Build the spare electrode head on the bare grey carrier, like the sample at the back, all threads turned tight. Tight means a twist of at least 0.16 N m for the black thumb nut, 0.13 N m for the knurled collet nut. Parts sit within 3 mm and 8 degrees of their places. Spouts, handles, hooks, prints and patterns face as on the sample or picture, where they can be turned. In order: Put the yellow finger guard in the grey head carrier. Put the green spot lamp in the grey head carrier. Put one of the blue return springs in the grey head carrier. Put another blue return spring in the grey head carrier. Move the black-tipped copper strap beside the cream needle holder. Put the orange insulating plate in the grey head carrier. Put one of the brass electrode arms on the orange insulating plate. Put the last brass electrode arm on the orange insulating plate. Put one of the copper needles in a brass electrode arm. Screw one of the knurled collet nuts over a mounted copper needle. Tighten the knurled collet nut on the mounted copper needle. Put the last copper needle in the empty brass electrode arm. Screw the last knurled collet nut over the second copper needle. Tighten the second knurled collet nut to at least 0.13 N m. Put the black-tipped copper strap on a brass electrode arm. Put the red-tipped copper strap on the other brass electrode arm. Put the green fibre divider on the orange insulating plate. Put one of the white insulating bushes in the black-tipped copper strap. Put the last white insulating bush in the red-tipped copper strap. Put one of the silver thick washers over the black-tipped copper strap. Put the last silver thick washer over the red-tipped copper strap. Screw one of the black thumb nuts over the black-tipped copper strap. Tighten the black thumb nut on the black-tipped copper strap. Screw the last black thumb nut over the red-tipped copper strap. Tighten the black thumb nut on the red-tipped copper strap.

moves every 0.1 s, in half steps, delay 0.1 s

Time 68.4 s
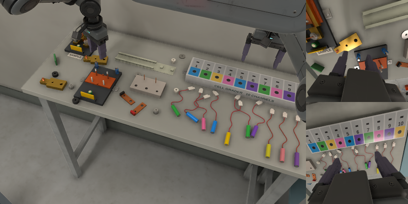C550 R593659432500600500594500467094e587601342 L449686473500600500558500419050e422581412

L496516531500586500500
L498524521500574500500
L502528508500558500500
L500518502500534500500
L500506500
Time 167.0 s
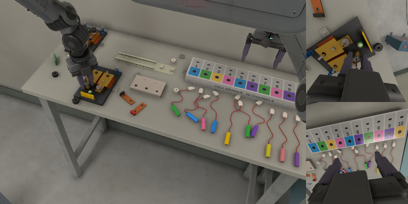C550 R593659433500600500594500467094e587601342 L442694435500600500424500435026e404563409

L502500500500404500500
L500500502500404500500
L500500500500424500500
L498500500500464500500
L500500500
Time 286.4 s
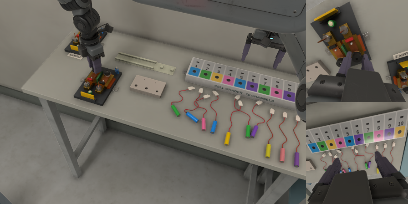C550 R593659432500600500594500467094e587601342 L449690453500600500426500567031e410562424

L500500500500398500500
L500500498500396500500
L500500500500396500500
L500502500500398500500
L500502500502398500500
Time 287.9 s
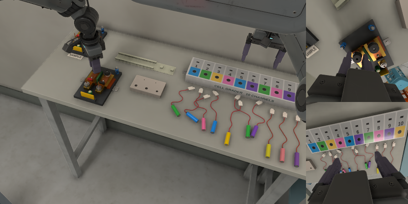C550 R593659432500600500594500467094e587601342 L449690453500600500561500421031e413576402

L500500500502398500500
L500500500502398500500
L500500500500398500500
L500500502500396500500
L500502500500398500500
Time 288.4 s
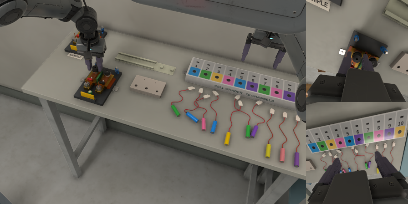C550 R593659432500600500594500467094e587601342 L449690453500600500600500507031e421584390

L502502500500398500500
L502500500500398500500
L500500500500398500500
L500500500502398500500
L500500502502398502500
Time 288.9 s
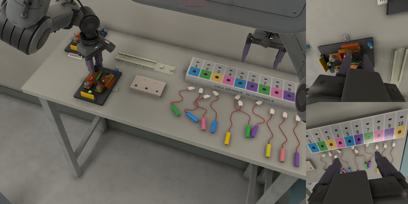C550 R593659432500600500594500467094e587601342 L449690453500600500557500582031e434592381

L500500500500398502500
L500500502500398500500e569518478
L500500500500400500500
L500498500500400502500
L502500500500422500500
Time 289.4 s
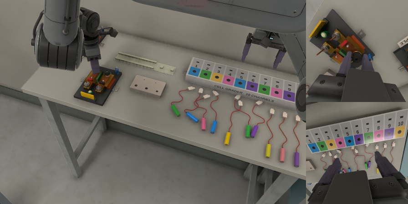C550 R593659432500600500594500467094e587601342 L449690453500600500463500593031e454598374

L500500500500464500500
L496498503500492502500
hold
hold
hold
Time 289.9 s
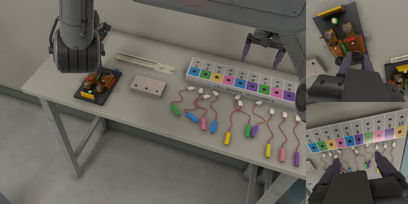C550 R593659432500600500594500467094e587601342 L449690453500600500432500573031e461599373

L500500500502500500488
hold
hold
hold
hold
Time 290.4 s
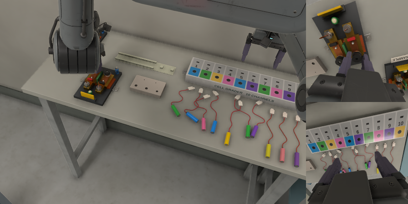C550 R593659432500600500594500467094e587601342 L449690453500600501432500573031e461599373

hold
hold
hold
L500500500500544500500
L500500500500588502500
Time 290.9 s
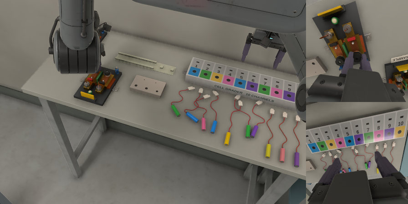C550 R593659432500600500594500467094e587601342 L449690453500600500443500582022e459599373

L500500500500602502500
L500500500500604500500e425484521
L500500502500604500500
L500500502500604502500
L500500502500604502500
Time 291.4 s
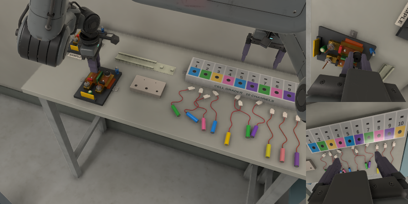C550 R593659432500600500594500467094e587601342 L449690453500600501536500593022e440594378

L500500502500604500500
L500500502500602500500
L500500502500604502500e436466547
L500500502500604502500
L500500502500602500500
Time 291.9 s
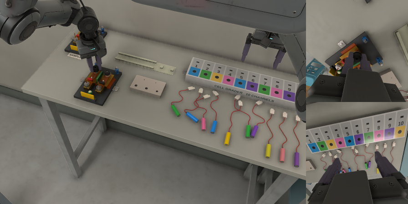C550 R593659432500600500594500467094e587601342 L449690453500600501598500520022e422585389

L500500502500602502500
L500500502500604502500
L500500502500602502500
L500500502500602502500
L500500502498602500500
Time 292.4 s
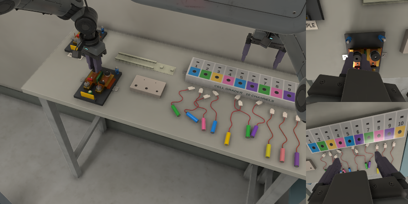C550 R593659432500600500594500467094e587601342 L449690453500600501578500437022e414578399

L500500502498602500500
L500500502500602502500
L500500500500602502500
L500500500500604500500
L500500500500604500500
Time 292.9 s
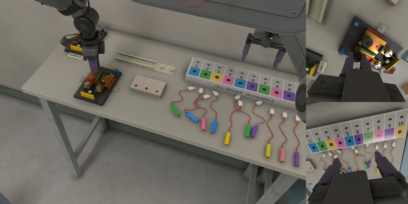C550 R593659432500600500594500467094e587601342 L449690453500600500480500402022e410570411

L500500500500602500500
L500500500500602500500
L500500500500604502500
L500500500500604502500
L500500500500602500500
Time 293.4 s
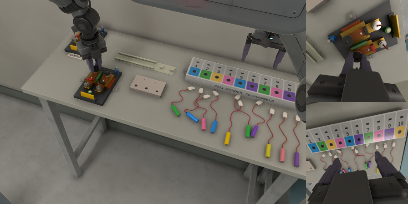C550 R593659432500600500594500467094e587601342 L449690453500600500407500463022e409565418

L500500500500602500500
L500500500500602500500
L500500500500602502500
L500500500500604502500
L500500500498604500500
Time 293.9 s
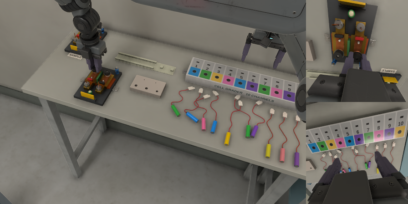C550 R593659432500600500594500467094e587601342 L449690453500600500418500557022e409562424

L500500500498602500500
L500500500500596500500
L500500500500560500500
hold
hold
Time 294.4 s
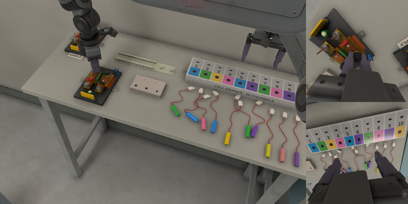C550 R593659432500600500594500467094e587601342 L449690453500600500470500595022e410560427

hold
L500500500500500500509
hold
hold
hold
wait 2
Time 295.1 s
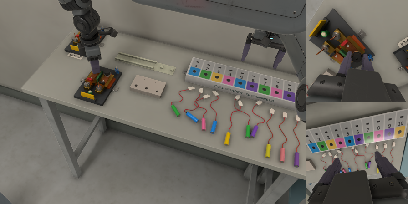C550 R593659432500600500594500467094e587601342 L449690453500600500470500595031e410560427

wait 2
L500500500500476500500
L500500500500434500500
L500500500500406500500
L500500500500398500500
L500500500500398500500
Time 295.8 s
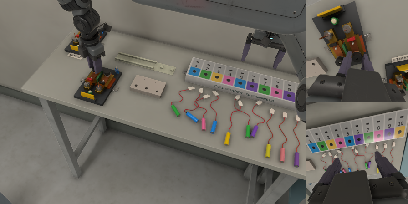C550 R593659432500600500594500467094e587601342 L449690453500600500426500567031e410561425

L500500500500398500500
L500500500500398500500
L500500500500398500500
L500500500500396500500
L500502500500396500500
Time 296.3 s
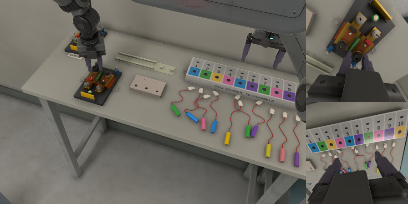C550 R593659432500600500594500467094e587601342 L449690453500600500406500466031e409565419

L500502500502398500500
L500500500500398500500
L500500500500398500500
L500500502500396500500e506520466
L500500500500396500500
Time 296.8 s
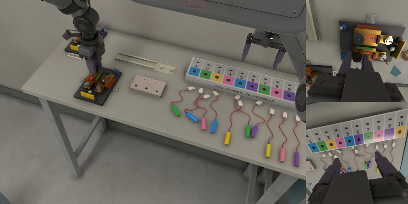C550 R593659433500600500594500467094e587601342 L449690454500600500477500403031e410570412

L500500498500398500500
L500500500500398500500
L500500500500398500500
L500500500500398500500
L500500500500398500500
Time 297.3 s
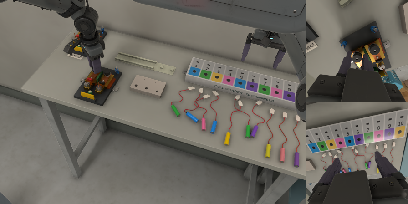C550 R593659432500600500594500467094e587601342 L449690453500600500568500427031e413576402

L500500500500396500500
L500500500500396500500
L500500500500398500500
L502500500500398500500
L500502500500398502500
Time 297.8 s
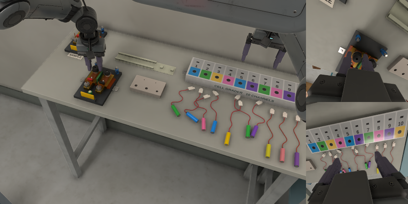C550 R593659433500600500594500467094e587601342 L449690453500600500598500518031e421584390

L500502502500398502500
L500500500502398500500
L500500498502398500500
L500500500500398500500
L503500504500398500500
